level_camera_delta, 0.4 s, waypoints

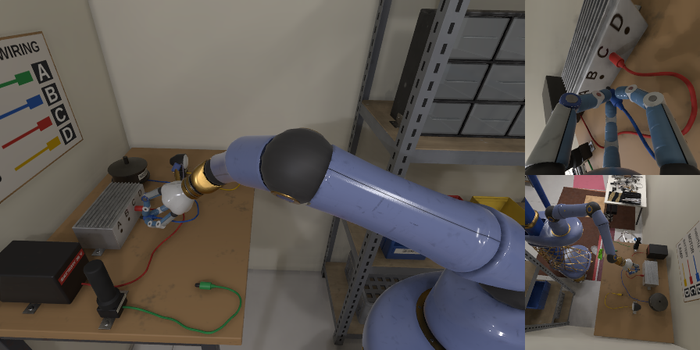R -292 497 546, -80 61 2, 61 80 -3, 10, tips 0 -11 144, 13 5 145, -13 5 145. Base. Camera 552, 1 55 83, 100 -2 0

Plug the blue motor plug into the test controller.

R482506500500501500490t500502499i489497494m512499495 B500500500
